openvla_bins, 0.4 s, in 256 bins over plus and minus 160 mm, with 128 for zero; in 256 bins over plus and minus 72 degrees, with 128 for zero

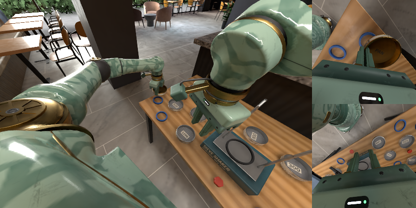R 123 62 293, -1 67 74, -31 -71 63, 30. L 6 -75 717, 1 67 74, 43 -68 60, 4. Base. Camera 575, 0 -67 -74

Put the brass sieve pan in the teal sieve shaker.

145 140 126 128 148 150 69 128 128 128 128 128 128 0 128 128 128
